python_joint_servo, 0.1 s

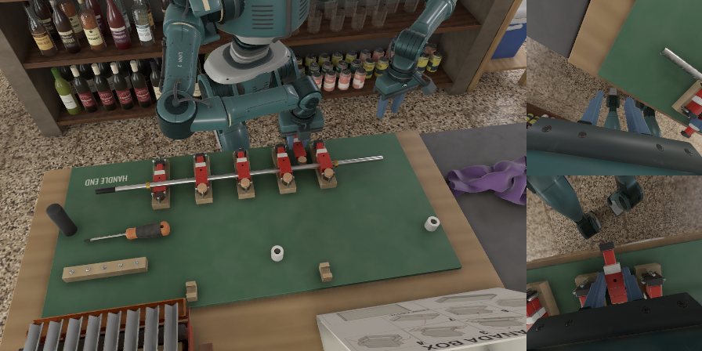R joints 73 34 -90 115 -98 86 -80, 346 -82 866, -14 6 -99, 34 94 1, 29. L joints 83 45 -87 111 -95 90 61, 420 168 928, -1 0 -100, -9 -100 0, 38. Torso joints 391. Base. Camera 920 -547 1655, -53 32 -79, 52 85 0
right.servo_j([1.278, 0.594, -1.563, 1.999, -1.711, 1.496, -1.389])
right.gripper.move(0.029)
left.servo_j([1.453, 0.785, -1.526, 1.941, -1.657, 1.569, 1.061])
left.gripper.move(0.038)
torso.move(0.391)
base.move(0.000, 0.000, 0.000)

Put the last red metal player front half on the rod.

right.servo_j([1.331, 0.642, -1.515, 2.053, -1.636, 1.547, -1.386])
right.gripper.move(0.000)
left.servo_j([1.453, 0.785, -1.526, 1.941, -1.658, 1.569, 1.062])
